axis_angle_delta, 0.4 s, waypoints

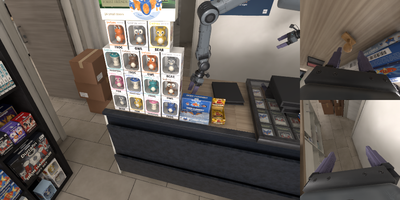R 284 -401 266, 70 25 -66, 57 -76 31, 94. L 269 502 96, 6 33 -94, -98 18 0, 50. Base. Camera -612 1241 862, 73 -33 -60, -44 -89 -5

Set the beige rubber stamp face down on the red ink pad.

right position: 0.0 0.0 0.0
left position: 0.7 0.2 -2.7; gripper: 4.7
base: 0.0 0.0 0.0
